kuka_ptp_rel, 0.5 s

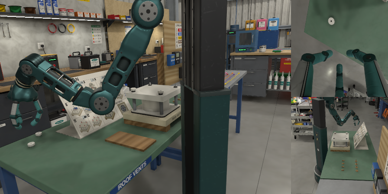R joints 2 26 106 -24 -89 -147, 569 -58 952, 16 0 -99, -74 66 -12, 44, tips 0 -30 152, 26 15 153, -26 15 152. Torso joints 683. Base. Camera 190 777 1233, -11 -96 -26, -99 13 -6

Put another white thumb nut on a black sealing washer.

PTP_REL {A1 10.14, A2 6.67, A3 -24.62, A4 3.05, A5 12.63, A6 -0.82}
GRIP(43.8)
